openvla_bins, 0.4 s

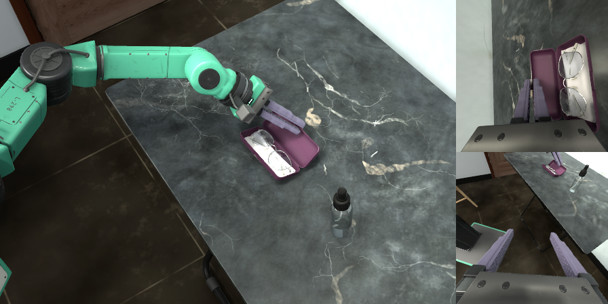R -51 378 906, 11 -21 97, 99 -6 -12, 80. L 139 -54 1313, 79 41 45, -57 77 30, 6. Camera 1064, -12 -61 -78

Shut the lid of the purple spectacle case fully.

128 128 128 128 128 128 255 116 128 115 156 161 99 18
